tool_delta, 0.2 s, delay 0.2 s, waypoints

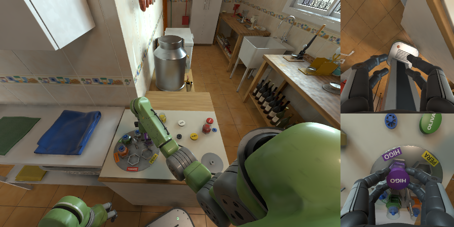R -137 665 428, 0 100 0, 10 0 -99, 30, tips 19 -21 146, 18 25 146, -18 26 146, -18 -23 146. L -263 663 26, 0 100 0, 67 0 74, 40, tips 18 28 147, 18 -28 146, -18 -28 146, -18 28 147. Base. Camera 761, 0 74 68, 100 0 0

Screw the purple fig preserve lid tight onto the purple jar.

R501500501500500554485t499521491i504469487m504469488r504530487 L500500500500500500499i500500500m500500500r500500500 B500501500
